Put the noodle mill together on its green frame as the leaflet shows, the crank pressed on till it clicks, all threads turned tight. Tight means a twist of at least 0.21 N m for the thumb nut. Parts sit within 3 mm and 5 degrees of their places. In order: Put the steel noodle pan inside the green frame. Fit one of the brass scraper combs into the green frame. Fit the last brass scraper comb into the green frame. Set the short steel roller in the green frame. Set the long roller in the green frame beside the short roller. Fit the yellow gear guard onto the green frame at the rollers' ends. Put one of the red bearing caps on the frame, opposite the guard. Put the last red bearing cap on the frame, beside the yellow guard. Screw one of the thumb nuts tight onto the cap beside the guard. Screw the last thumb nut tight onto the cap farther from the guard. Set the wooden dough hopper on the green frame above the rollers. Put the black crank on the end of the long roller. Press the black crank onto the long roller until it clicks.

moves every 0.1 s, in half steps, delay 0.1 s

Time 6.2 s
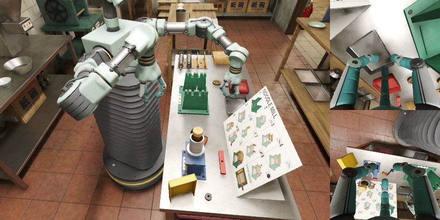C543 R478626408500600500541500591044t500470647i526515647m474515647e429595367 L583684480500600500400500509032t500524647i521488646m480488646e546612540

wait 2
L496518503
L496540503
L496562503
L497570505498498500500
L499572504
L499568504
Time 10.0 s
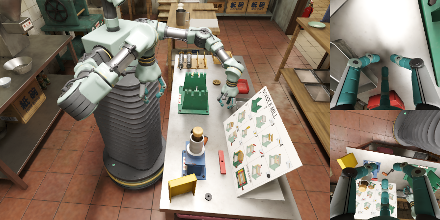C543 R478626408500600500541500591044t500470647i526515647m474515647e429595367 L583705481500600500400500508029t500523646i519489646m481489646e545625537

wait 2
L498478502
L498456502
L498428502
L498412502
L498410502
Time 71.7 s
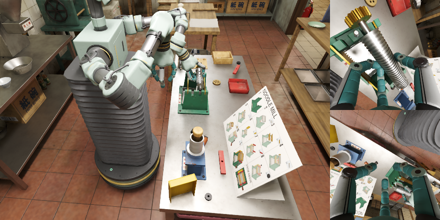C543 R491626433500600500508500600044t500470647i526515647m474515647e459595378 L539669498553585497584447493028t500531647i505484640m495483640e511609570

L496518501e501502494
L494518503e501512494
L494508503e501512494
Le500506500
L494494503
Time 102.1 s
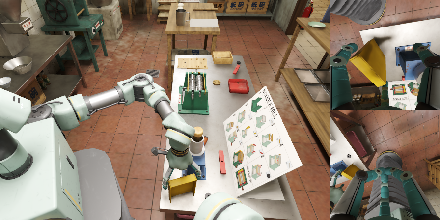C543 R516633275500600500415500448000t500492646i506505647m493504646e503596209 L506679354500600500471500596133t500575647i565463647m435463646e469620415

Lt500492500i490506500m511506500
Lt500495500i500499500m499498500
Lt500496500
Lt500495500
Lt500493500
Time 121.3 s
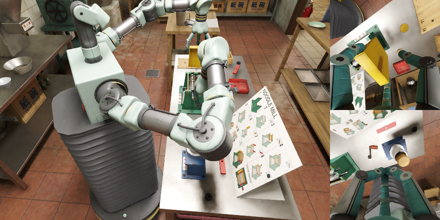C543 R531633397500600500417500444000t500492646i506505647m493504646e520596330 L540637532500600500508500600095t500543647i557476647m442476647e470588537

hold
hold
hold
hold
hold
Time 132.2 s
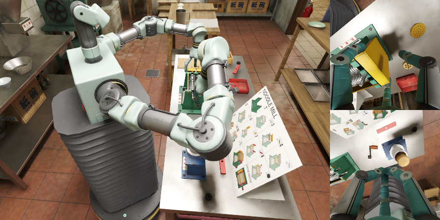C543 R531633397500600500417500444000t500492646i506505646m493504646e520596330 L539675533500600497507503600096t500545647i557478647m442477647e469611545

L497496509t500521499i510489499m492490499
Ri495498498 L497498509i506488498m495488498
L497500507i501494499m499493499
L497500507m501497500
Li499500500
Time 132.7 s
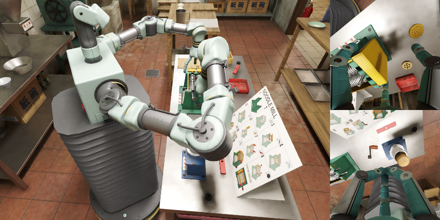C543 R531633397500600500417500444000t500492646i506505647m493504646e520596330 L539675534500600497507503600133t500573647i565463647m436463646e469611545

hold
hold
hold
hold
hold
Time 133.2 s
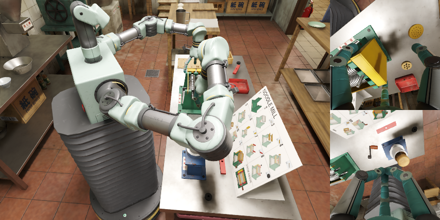C543 R531633397500600500417500444000t500492646i506505647m493504646e520596330 L539675535500600497507503600132t500574647i564463647m436463647e469611545

L496496499
hold
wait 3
R509512493500504500500t500500499i498499498m502500498 L496474501t500492500i493504500m507504500
R522532487500508500500t500491501i507504500m493505500 L492450501t500488500i490506500m510506500
R537566476500518500500t500481501i517510501m484511501 L466426501i490506500m510506500
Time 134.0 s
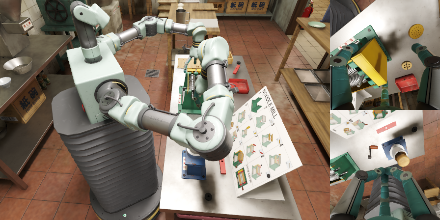C543 R531633396500600500417500444000t500492646i506505647m493504646e520596330 L539675535500600497507503600129t500572647i563464647m438464647e469611545

R546594471500526500500t500479501i520511501m482512501 L434418502t500493500i501499500m498499500
R550616468500536500500t500486500m486508500 L401418503t500496500i502498500
R552626468500544498500 L382426506t500496500
R552630470500550498500m497501500 L372434507500504500500t500494500
R552630470500552498500 L368438508500510500500t500493500
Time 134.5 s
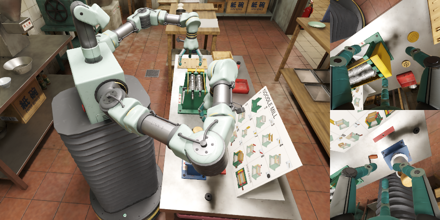C543 R539648392499600500410499457042t500470646i525515647m475515647e519606326 L530662535500600497507503600115t500560647i559466647m440466647e458602554

R552630470500554498500i500500499 L365440506500524500500t500494500
R550626470500552498500i500499499m501499500 L365442506500540500500
R545616473500548498500 L365442504500564500500
R537600476500540498500 L365444504502582500500t500499500
R528578482500530498500 L363446504502596500500t500499500
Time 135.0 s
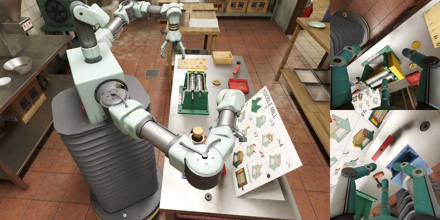C543 R550674386500600500400500491045t500470646i526516646m474515647e517617323 L505650536501600497521502598111t500552647i559466647m439465647e436595565

R520556487500520498500 L363446506502604500500t500498500
R511532492 L365448506502606500500t500508500i496502501m503501501
R506514497500506500500 L371450505502606500500t500503500i489506501m510506501
L383456503502596500500i494503500m505503500
L399462503502584502500t500494500i491505500m508505499
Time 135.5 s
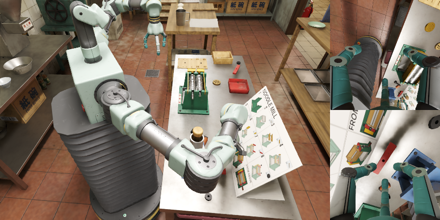C543 R555688383500600500400500509044t500470646i526515646m474515647e518621323 L477639538501600499580500560108t500556647i556468647m443467648e413590569

L422470504502562502500i491505499m508504499
L442478503502544502500i491505500m509505500
L464486501t500497500i490506500m510506500
L482492499500512500500t500496500i490506500m510506500
Lt500494500i490506500m510506500
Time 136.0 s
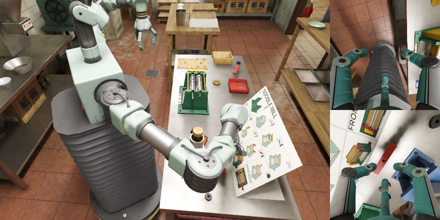C543 R555688383500600500400500509044t500470646i526515646m474515647e518621324 L462634538501600500598499521084t500550647i542475647m455474647e400590570

Lt500489500i489506500m510506500
Lt500488500i490506500m511506500
Lt500488500i495503500m510506500
Lt500494500i496502500m505503500
Lt500498499i498501499m502501499
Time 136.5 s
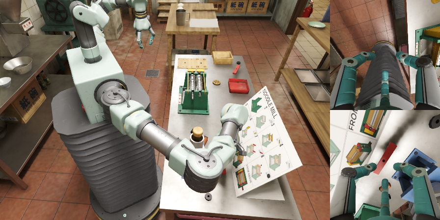C543 R555688383500600500400500509044t500470646i526515646m474515647e518621324 L461633538501600500598500520054t500537647i529484647m469482647e399590570

R498498498 Lt500492498i489506497m509505497
R499498496 Lt500499500i499501500m501501500
Lt500494499i494504498m507504498
Lt500502501i504498501m497498501
hold
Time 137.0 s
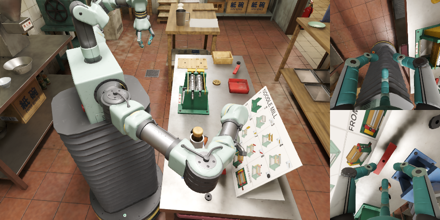C543 R555688383500600500400500509044t500470646i526515646m474515647e518621323 L461633538500600500598500520039t500529646i522487646m477487646e399590570

hold
Lt500501500
hold
hold
R496518499
R496538499
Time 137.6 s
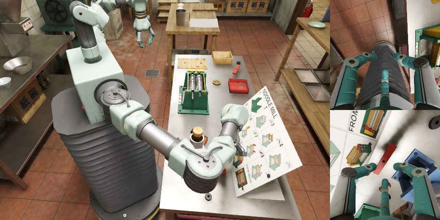C543 R555688382500600500400500509044t500470646i526515646m474515647e518621323 L461633538500600500598500520044t500530647i525486646m474485646e399590570

R495558497
R498564498e507516509
R498562498
R498556500
R498538500500500498500
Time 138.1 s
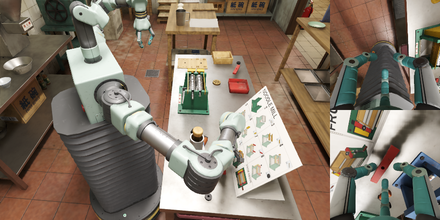C543 R555699382500600500400500509044t500470646i526515646m474515647e518624324 L461633538500600500598500520044t500530647i525486646m474485646e399590570

R498522500
hold
Rt500504500i497498500m503498500
Ri496498500m504498500
Rt500504500m504498500
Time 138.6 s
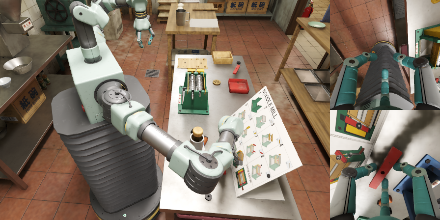C543 R555704382500600500400500509041t500472646i525514646m476514647e519625325 L461633538500600500598500520044t500530647i525486646m474485646e399590570

Rt500504500i496498500m504498500
Rt500504500i496498500m504497500
Rt500504500i496498500m504497500
Rt500499500i496497500m500499500
Rt500499500i496497500m499500500
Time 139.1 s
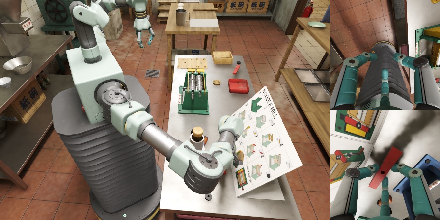C543 R555704382500600500400500509031t500476647i520512647m480512647e519625325 L461633538500600500598500520044t500530647i525486646m474485646e399590570

Ri496497500
Rt500505499i495496498m506496498
Rt500516493i484490490m519489490
Rt500524488i474484481m529483481
Rt500527485i474482479m526482480
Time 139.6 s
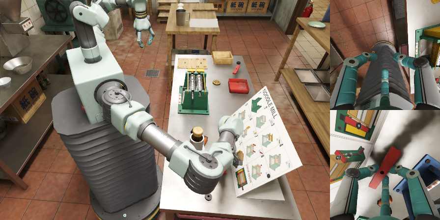C543 R555704382500600500400500509019t500477646i511510644m488510644e519625325 L461633538500600500598500520044t500530647i525486646m474485646e399590570

Rt500527486i480483483m520483484
Rm518484485
Ri482484485
hold
hold
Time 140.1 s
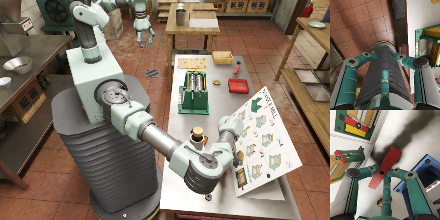C543 R555704382500600500400500509014t500477646i505509642m494509642e519625325 L461633538500600500598500520044t500530647i525486646m474485646e399590570

R496474511500498500500i482483484
R490452528500494500500
R483432561500484500500
R475422593500474500500
R469422616500458500500
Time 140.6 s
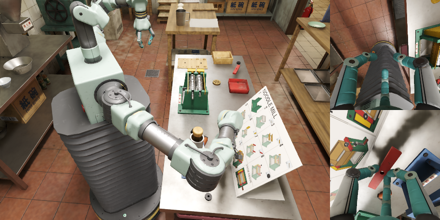C543 R554699385500600500400500506014t500477646i505509642m494509642e520624326 L461633538500600500598500520044t500530647i525486646m474485646e399590570

R465424629500444500500
R465428633500432500500
R464430635500424500500
R464430635500422500500
R464432637500420500500
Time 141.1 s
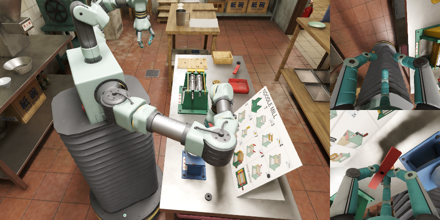C543 R549685409500600500404500470014t500477646i505509642m494509642e531619342 L461633538500600500598500520044t500530647i525486646m474485646e399590570

R464434637500420500500
R464436637500420500500
R462436637500420500500
R462436637502420500500
R464438635502420500500
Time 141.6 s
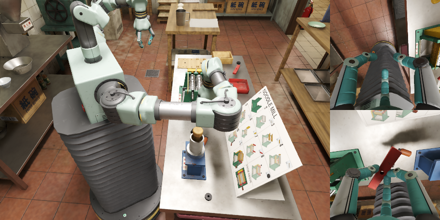C543 R542673436500600499433500425014t500477646i505509642m494509642e540611366 L461633538500600500598500520044t500530647i525486646m474485646e399590570

R465440631502422500500
R467446620500430500500
R471452605500440500500
R476462582500454500500
R483470559502468500500
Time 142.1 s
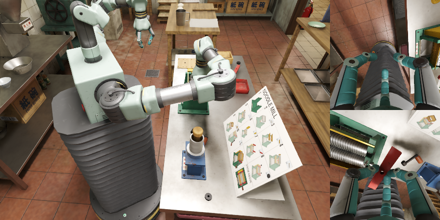C543 R536662462500600499478499403014t500477646i505509642m494509642e540601392 L461633538500600500598500520044t500530647i525486646m474485646e399590570

R489482532502482500500
hold
R498494502
hold
hold
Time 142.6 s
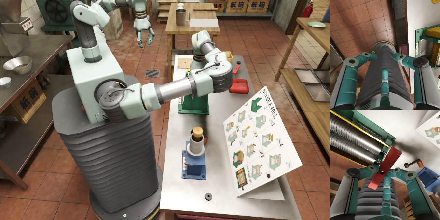C543 R534659470500600500492500400014t500477646i505509642m494509642e539599399 L461633538501600500598500520044t500530647i525486646m474485646e399590570

hold
hold
hold
R499496494
hold
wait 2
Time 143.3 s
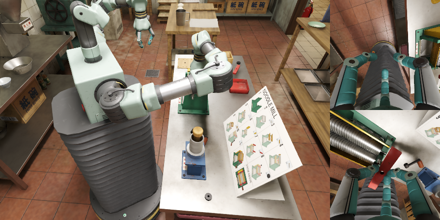C543 R534659470500600500492500400014t500477646i505509642m494509642e539599399 L461633538501600500598500520044t500530647i525486646m474485646e399590570

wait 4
R500498498502500500500
R500500502
R501504506504500499500
R501506508506500499500
R501506508
R501508506506500499500
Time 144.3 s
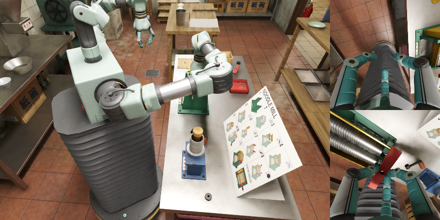C543 R534660471501600502492502400014t500477646i505509642m494509642e539599399 L461633538501600500598500520044t500530647i525486646m474485646e399590570

R501508506506500497500
R501508506506500497500
R501508506
R498510502504500499500
R498512500
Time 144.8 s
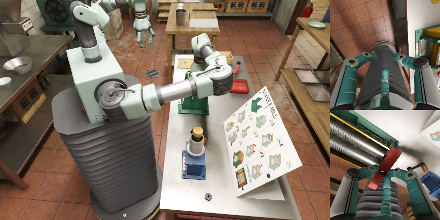C543 R535662472502600505492505400014t500477646i505509642m494509642e539602399 L461633538501600500598500520044t500530647i525486646m474485646e399590570

R498512498
R500512498
R500512498
R500512498
R498512498
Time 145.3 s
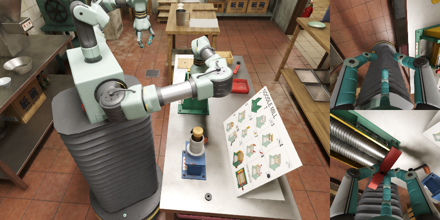C543 R535666473502600506492506400014t500477646i505509642m494509642e540604399 L461633538501600500598500520044t500530647i525486646m474485646e399590570

R497512496
R497512496
R497512496
R499512496
R500512498
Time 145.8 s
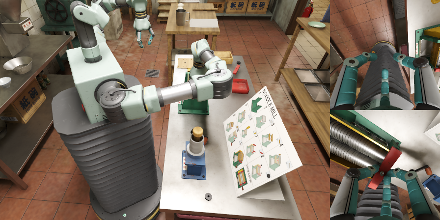C543 R535669473502600506492506400014t500477646i505509642m494509642e540606399 L461633538501600500598500520044t500530647i525486646m474485646e399590570

R500508498
R500504498
hold
hold
hold
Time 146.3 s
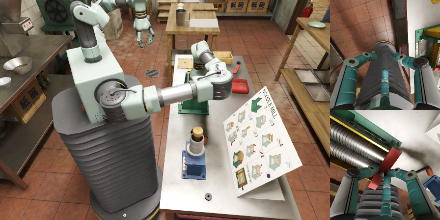C543 R535671473502600506492506400014t500477646i505509642m494509642e540607400 L461633538501600500598500520044t500530647i525486646m474485646e399590570

R497498496t500526486i481485484m518485484
Rt500519491i489490491m511490491
Rt500505498i505499501m495499501
Rt500495500i517506504m483506504
Rt500493501i519507505m481507505
Rt500493500i519507504m481506504
Rt500497500i510502502m491502502
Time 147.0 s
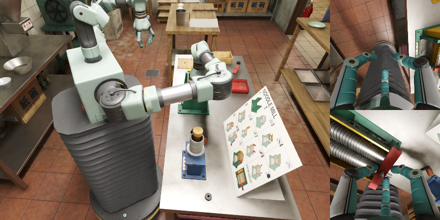C543 R535671473502600506492506400036t500472647i520515646m479515646e540607399 L461633538501600500598500520044t500530647i525486646m474485646e399590570

Ri503499500m498499500
Rt500501500i499498500
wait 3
R499472496 L504512516500498500500
R499446492 L510526537500494500500
R499412478500504500500 L520548564500488500500
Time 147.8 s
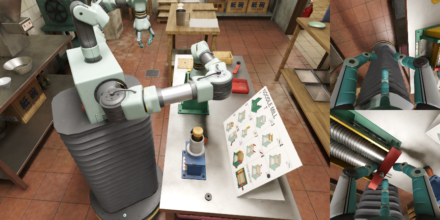C543 R535671473502600506492506400043t500471646i525515647m475515646e540607399 L461634539501600500598500520044t500530647i525486646m474485646e399590570

R497394456498510500500 L525564583500482500500
R495392428498518502500 L529576597502474500500
R494398404498526502500 L531580602502468500500
R493414384498532502500 L532580604502464500500
R493426372498538502500 L534580606502462500500
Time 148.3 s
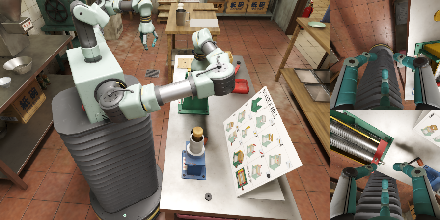C543 R535655467502600505486505401042t500471646i525515647m475515646e539596391 L465644552500600499595500530044t500530647i525486646m474485646e398597572

R494438363498542502500 L532582606502462500500
R491446362497544505500 L532582608502462500500
R491454360497544505500 L532582608502460500500
R491460358496544503500 L532582608502460500500
R493466356496544503500 L532580604502460500500
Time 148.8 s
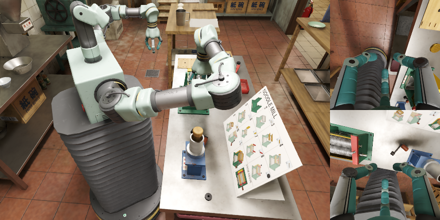C543 R534641442501600504461504408042t500471646i525515647m475515646e535590367 L472661574500600499585500553044t500530647i525486646m474485646e402604573

R492470354496544503500 L531578600502462500500
R493474356496542503500 L528568591502466500500
R491478360496542503500 L526558577502472500500
R491484374496538503500 L519544560502480500500
R492486390498532500500 L514532542502486500500
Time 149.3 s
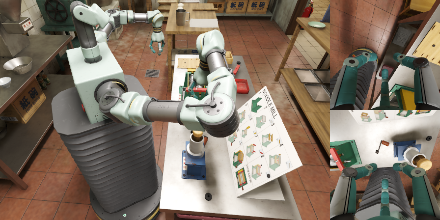C543 R532635414501600502436502423042t500471646i525515647m475515646e526591342 L478676594499600499569501573044t500530647i525486646m474485646e412610573

R493490414498524500500 L508518525
R496492436498516500500 L504508512502496498500
R496496462
hold
hold
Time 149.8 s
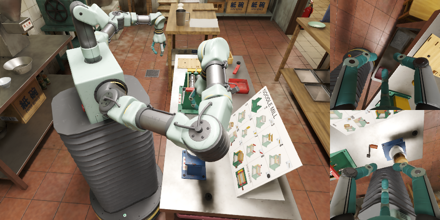C543 R531633395500600501422500437042t500471646i525515647m475515646e518594328 L481682601500600500562500578044t500530647i525486646m474485646e417613573

R497498496
hold
hold
L498496498
hold
L500496498
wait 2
B500502497
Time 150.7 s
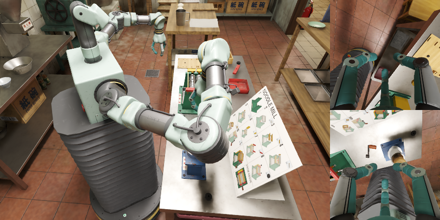C543 R531633394500600500422500437042t500471646i525515647m475515646e517594328 L481682601500600500562500578044t500530647i525486646m474485646e417613573

B502509490
L498496498 B504519479
B507530467
B509539456
B512548446
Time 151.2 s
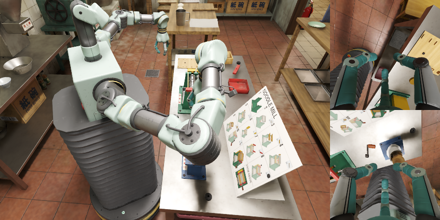C543 R528633393500600501419500442042t500471646i525515647m475515646e511594329 L489681603500600501566499575044t500530647i525486646m474485646e423613579

B514555438
B516561431
B517565426
B518567423
B518568421
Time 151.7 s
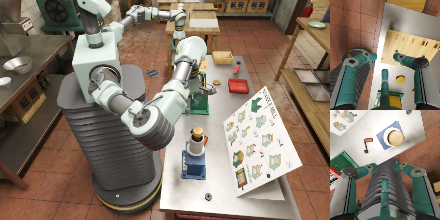C543 R513633400500600500408500461042t500471646i525515647m475515646e482594340 L520682613500600500581500559044t500530647i525486646m474485646e451613603

B518568422
B517566425
B516562430
B515557436
B513550443
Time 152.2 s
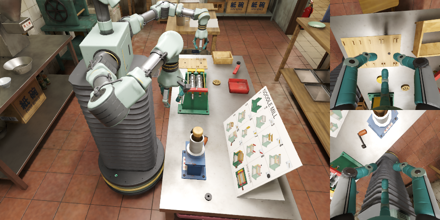C543 R497633411500600500401500486042t500471646i525515647m475515646e451594360 L560682614500600500594500535044t500530647i525486646m474485646e491613622

B510541453
B507532463
B505522475
B503512486
B500506493
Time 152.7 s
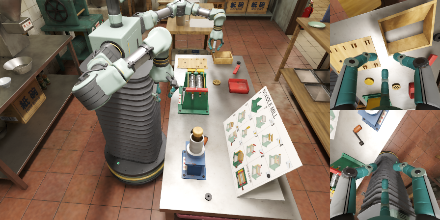C543 R490633418500600500400500502042t500471646i525515647m475515646e436594375 L584682609500600500598500520044t500530647i525486646m474485646e516613628

B495509489
B489518477
B484529463
B480538452
B476547443
